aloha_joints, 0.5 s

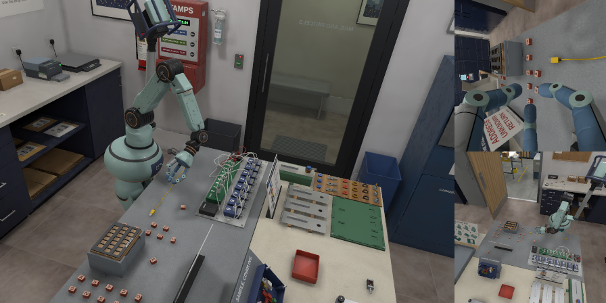R joints 16 25 123 -70 60 -12, 317 -308 1040, -26 -78 -56, 49 39 -78, 26, tips 0 -21 147, 18 11 147, -18 11 147. Torso joints 315. Base. Camera 877 -1496 2023, -21 82 -53, 95 29 8
[0.279, 0.432, 2.154, -1.216, 1.049, -0.209, 0.18, 0.000, -0.021, 0.147, 0.018, 0.011, 0.147, -0.018, 0.011, 0.147, 0.315, 0.000, 0.000, 0.000]

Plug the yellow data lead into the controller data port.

[0.399, 0.616, 2.487, -1.985, 1.032, 0.083, 0.19, 0.000, -0.021, 0.147, 0.018, 0.010, 0.147, -0.018, 0.011, 0.147, 0.315, 0.000, 0.000, 0.000]
